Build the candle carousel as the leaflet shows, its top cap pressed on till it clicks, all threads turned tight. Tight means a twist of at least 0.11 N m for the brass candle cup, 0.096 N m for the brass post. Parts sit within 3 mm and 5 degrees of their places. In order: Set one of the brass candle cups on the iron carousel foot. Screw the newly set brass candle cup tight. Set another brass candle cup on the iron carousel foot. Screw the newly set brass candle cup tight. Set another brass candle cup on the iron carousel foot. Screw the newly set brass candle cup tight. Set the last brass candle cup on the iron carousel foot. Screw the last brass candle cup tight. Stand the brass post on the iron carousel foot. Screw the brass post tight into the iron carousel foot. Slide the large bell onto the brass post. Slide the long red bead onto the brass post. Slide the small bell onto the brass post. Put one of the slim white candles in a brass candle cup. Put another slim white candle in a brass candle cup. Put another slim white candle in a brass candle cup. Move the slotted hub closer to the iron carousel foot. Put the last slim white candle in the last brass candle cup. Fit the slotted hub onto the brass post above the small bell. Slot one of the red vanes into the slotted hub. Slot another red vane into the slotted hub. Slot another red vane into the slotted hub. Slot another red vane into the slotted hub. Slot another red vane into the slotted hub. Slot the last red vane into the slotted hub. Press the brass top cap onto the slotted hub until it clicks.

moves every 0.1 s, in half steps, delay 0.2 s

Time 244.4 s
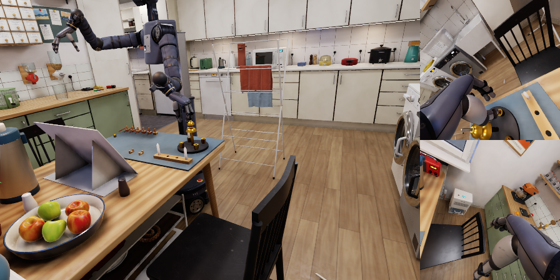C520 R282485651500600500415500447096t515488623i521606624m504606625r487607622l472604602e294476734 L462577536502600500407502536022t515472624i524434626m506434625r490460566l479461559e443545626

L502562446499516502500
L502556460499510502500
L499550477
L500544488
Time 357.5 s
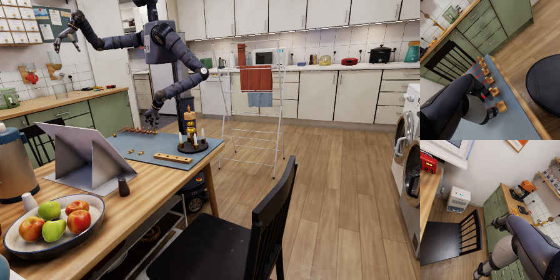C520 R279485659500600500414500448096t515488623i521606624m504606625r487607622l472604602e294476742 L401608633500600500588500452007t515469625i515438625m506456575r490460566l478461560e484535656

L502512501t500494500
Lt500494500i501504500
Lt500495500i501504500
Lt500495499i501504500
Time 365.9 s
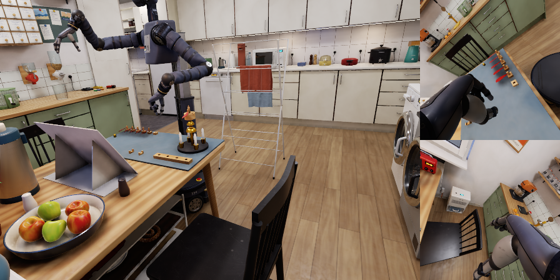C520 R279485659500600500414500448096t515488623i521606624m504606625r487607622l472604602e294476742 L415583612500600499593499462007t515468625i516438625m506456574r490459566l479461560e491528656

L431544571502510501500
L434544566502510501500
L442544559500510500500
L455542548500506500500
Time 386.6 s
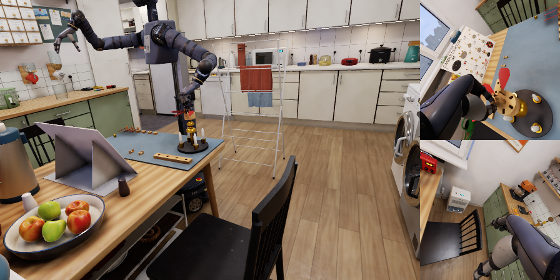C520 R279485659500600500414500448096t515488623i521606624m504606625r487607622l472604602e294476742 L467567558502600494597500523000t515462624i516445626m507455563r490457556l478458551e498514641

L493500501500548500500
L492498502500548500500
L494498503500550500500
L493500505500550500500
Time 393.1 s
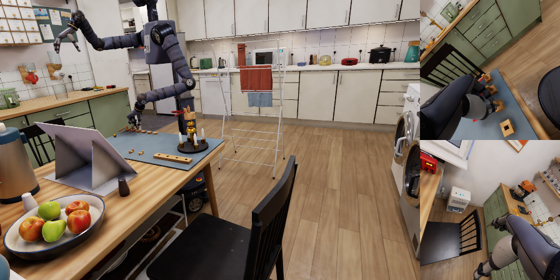C520 R279485659500600500414500448096t515488623i521606624m504606625r487607622l472604602e294476742 L367613650500600500589500454000t515460624i516444625m507456572r490460564l479461558e461548658

Lm500500497l500500498
L501496498m500500497r499500497l500500498
L501474498m500500497l500500498
L506448494m500500497r500500497l500499498
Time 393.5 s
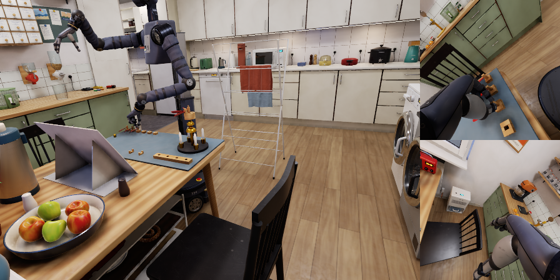C520 R279485659500600500414500448096t515488623i521606624m504606625r487607622l472604602e294476742 L367613650500600500589500454000t515460625i516444625m507456568r490460561l479460555e462548657

L523430479500496500500
L545424461500490500500m500500497r500499498l500499498
L561430447500486500500e560466487
L571440439501484498500e562462491
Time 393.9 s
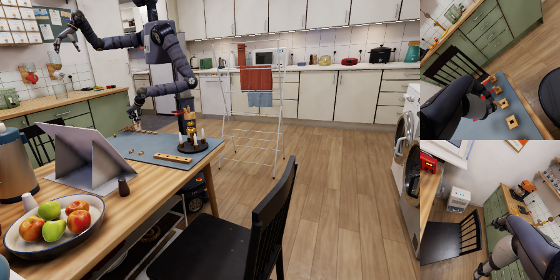C520 R279485659500600500414500448096t515488623i521606624m504606625r487607622l472604602e294476742 L371601647500600500590500456000t515460625i516444625m507456565r490460558l479459553e465546656

L574448436501484498500m500499499r500499499l500499499e563458489
L575450434500484500500e561454488
L574450433500484500500e559452492
L574450433500484500500t500492497i501508498r499499499e553450495
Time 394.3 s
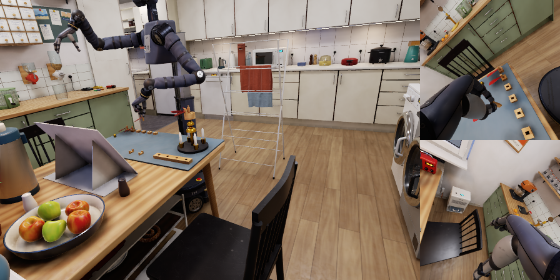C520 R279485659500600500414500448096t515488623i521606624m504606625r487607622l472604602e294476742 L385589634500600500594500466000t515460625i516444625m507455563r490459557l478458551e478538653

L575452434501484498500e548452499
L576452433500484500500e542454503
L575454432500484500500e537458504
L576456433500484500500e529462505
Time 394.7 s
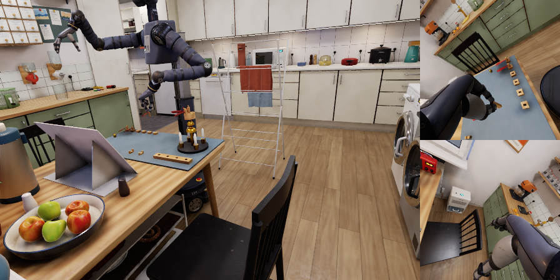C520 R279485659500600500414500448096t515488623i521606624m504606625r487607622l472604602e294476742 L401578620500600500597500477000t515460624i516444626m507455563r490458556l478458551e490528652

L576456433501484498500e526468507
L576458433499484497500
L577460431498484499500e508492507
L577462431500484500500e497506505
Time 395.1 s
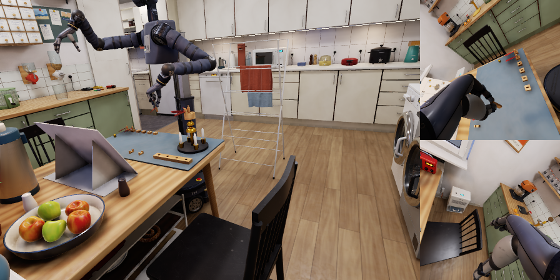C520 R279485659500600500414500448096t515488623i521606624m504606625r487607622l472604602e294476742 L417568605499600500599501489000t515460624i516444626m507455563r490458556l478458551e497520653

L577462431500484500500e497502496
L577464431501484498500e502492485
L578466429501484498500e493506480
L578466429499486497500e491506475
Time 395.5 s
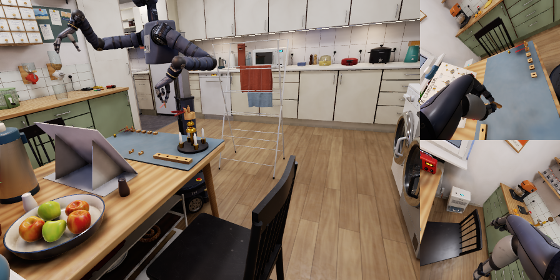C520 R279485659500600500414500448096t515488623i521606624m504606625r487607622l472604602e294476742 L433560590499600500600501501000t515460624i516444626m507455563r490458556l478458551e498519654

L580468430498486499500e500490468
L578468429500484500500
L577474431501482498500
L575480434499484497500
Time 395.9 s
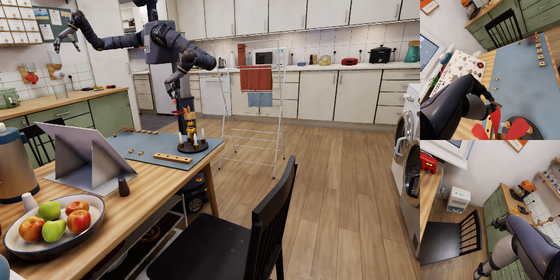C520 R279485659500600500414500448096t515488623i521606624m504606625r487607622l472604602e294476742 L450553575499600500599501512000t515460624i516444626m507455563r489458556l478458551e497518649

L565496445499486497500
L550512455498488499500
L534532468
L521546482
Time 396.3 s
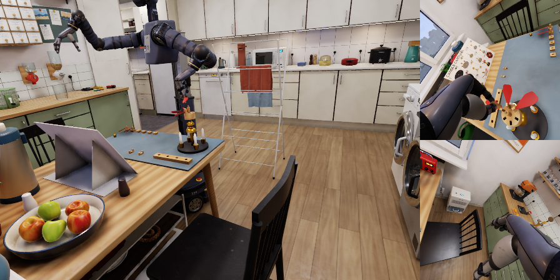C520 R279485659500600500414500448096t515488623i521606624m504606625r487607622l472604602e294476742 L465550561500600500597500523000t515460624i516444626m507455563r490458556l478458551e497514641

L509550491t502492498i501508497r500499500
L502544497
L500526500
hold
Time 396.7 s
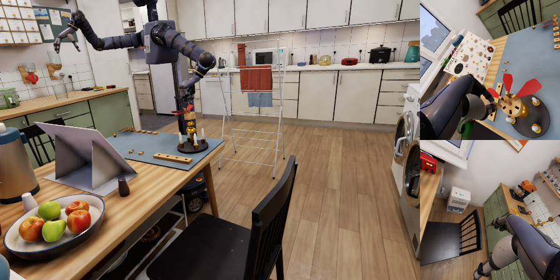C520 R279485659500600500414500448096t515488623i521606624m504606625r487607622l472604602e294476742 L468559558500600500597500525000t515461625i516444625m507455563r490457556l478458551e495515638

hold
hold
L499500502498496499500
L500502504496492500500
L501502507490488501500
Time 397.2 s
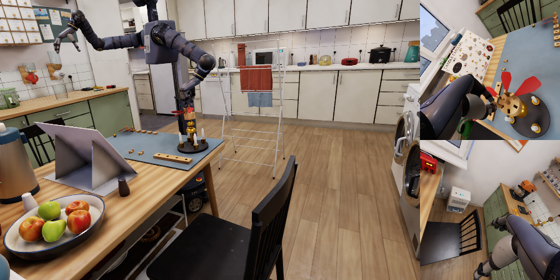C520 R279485659500600500414500448096t515488623i521606624m504606625r487607622l472604602e294476742 L468561558500600500597500525000t515461625i516444625m507455563r490457556l478458551e495516638

L500502509487486502500
L500502509487486502500
L501500507490488501500
hold
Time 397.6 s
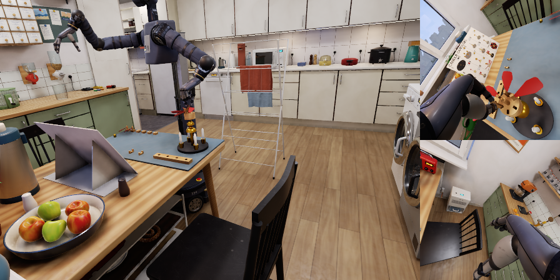C520 R279485659500600500414500448096t515488623i521606624m504606625r487607622l472604602e294476742 L468562558500600494595502532000t515461625i516444625m507455563r490457556l478458551e495519644

L500500500498498499500
L500504500
L500510500
L500512500
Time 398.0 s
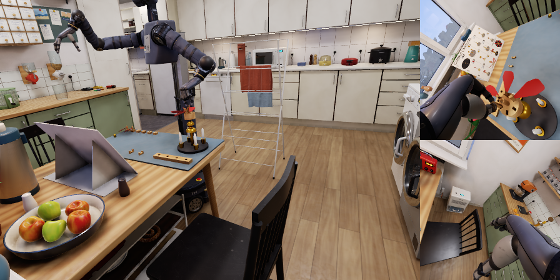C520 R279485659500600500414500448096t515488623i521606624m504606625r487607622l472604602e294476742 L468562559500599489593504537000t515461625i516444625m507455563r490457556l478458551e495521648

L500510500
L500510500
L500512500
L502512501
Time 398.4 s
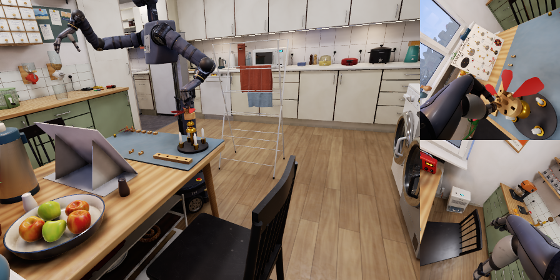C520 R279485659500600500414500448096t515488623i521606624m504606625r487607622l472604602e294476742 L468564559500599489593504537000t515461625i516444625m507455563r490457556l478458551e494522648

L502510501
hold
hold
hold
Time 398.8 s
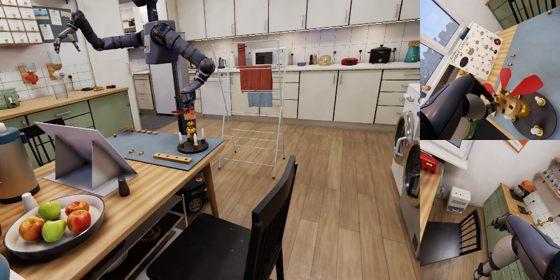C520 R279485659500600500414500448096t515488623i521606624m504606625r487607622l472604602e294476742 L469567559500599489593504537000t515461625i516444625m507455563r490457556l478458551e494523648

L500500500500496500500t501493498i501507498
L500500500500492500500t500497499i500503499
Lt500501500i500499500
Lt500502500i500498500
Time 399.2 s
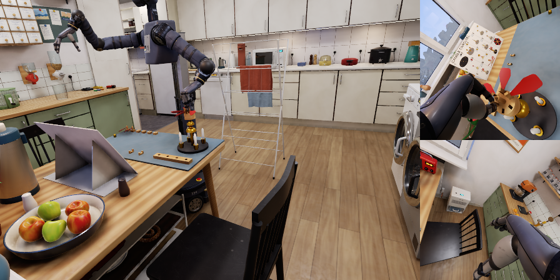C520 R279485659500600500414500448096t515488623i521606624m504606625r487607622l472604602e294476742 L469567559500599489592504538000t515461625i516444625m507455563r490457556l478458551e493523649

Lt500503500i499497500
L500496500t500504500i499496500
L499474502t500505500m500502503r500502503l500501503
L494450506i500498500m500501503r500503504
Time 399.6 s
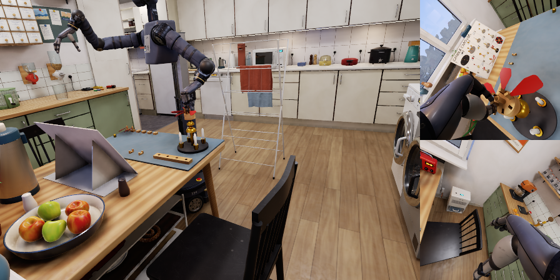C520 R279485659500600500414500448096t515488623i521606624m504606625r487607622l472604602e294476742 L469567559500599489591504541000t515463625i516442626m507455563r490457556l478458551e493523649

L472442526500506500500t500503500i500498500m499501507r500502506l501502506
L444450547502512501500i500499500l500501503
L428478560502516501500l500500503e508498532
L419506567503520499500m500500502r500500502l500500502
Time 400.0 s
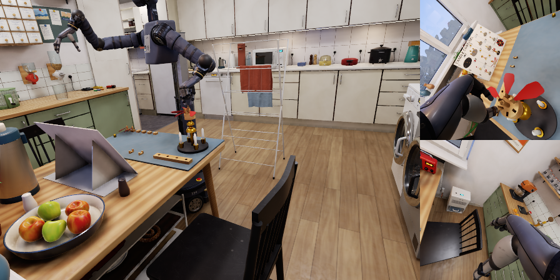C520 R279485659500600500414500448096t515488623i521606624m504606625r487607622l472604602e294476742 L466559561500599489592504539006t515468625i516438626m507456567r490460560l478460554e495521650

L418522569503520499500m500500502r500500502
L419526567503520502500m500500502r500500502
L419526567503518502500m500500502r500500502l501500501
L418526569502518501500m500500502
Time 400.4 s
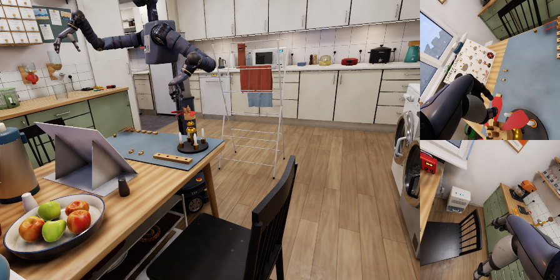C520 R279485659500600500414500448096t515488623i521606624m504606625r487607622l472604602e294476742 L448558577499600491597503525006t515469625i516438626m506457572r490460564l478460558e495523659

L418526569503520499500
L418528569503520499500l500501501
L419530567503518499500
L419530567503518502500
